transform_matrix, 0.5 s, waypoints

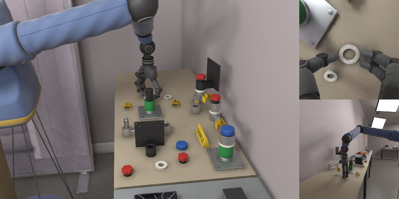R 703 85 19, 0 1 -100, -50 87 1, 54, tips 0 -39 163, 15 37 164, -15 38 165. Base. Camera 447 -1354 712, 16 88 -44, 98 -19 -3
matrix: -0.866 -0.499 0.002 0.703 -0.499 0.866 0.009 0.085 -0.006 0.006 -1.000 0.019; gripper: 0.054; thumb: 0.000 -0.039 0.163; index: 0.015 0.037 0.164; middle: -0.015 0.038 0.165
base: 0.000 0.000 0.000

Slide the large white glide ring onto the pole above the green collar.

matrix: -0.867 -0.499 0.004 0.703 -0.499 0.867 0.009 0.085 -0.008 0.006 -1.000 0.004; gripper: 0.045; thumb: 0.000 -0.035 0.160; index: 0.015 0.033 0.160; middle: -0.015 0.033 0.161
